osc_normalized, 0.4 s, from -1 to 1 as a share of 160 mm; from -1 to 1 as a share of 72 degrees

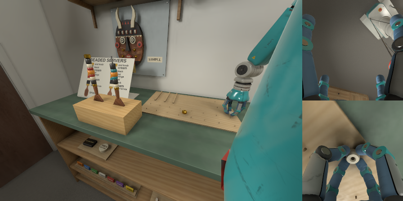R 118 -677 821, 0 0 -100, -47 88 0, 17, tips 0 -15 123, 16 0 124, 0 16 124, -15 0 124. L 454 161 1274, 0 0 -100, 0 -100 0, 126, tips 0 73 123, 73 0 123, 0 -73 123, -73 0 123. Base. Head -49 26. Camera 137 -69 1103, 59 -68 -44, -75 -66 0

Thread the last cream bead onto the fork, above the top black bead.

[0.021, 0.019, 0.183, 0.000, 0.000, 0.000, 0.99, 0.000, 0.054, -0.034, -0.089, 0.000, -0.056, 0.000, -0.087, -0.058, 0.089, 0.000, -0.057, 0.000, 0.000, 0.000, 0.000, 0.000, 0.000, -1.00, 0.000, 0.000, 0.000, 0.000, 0.000, 0.000, 0.000, 0.000, 0.000, 0.000, 0.000, 0.000, 0.000, 0.000, 0.000, 0.000, 0.000]
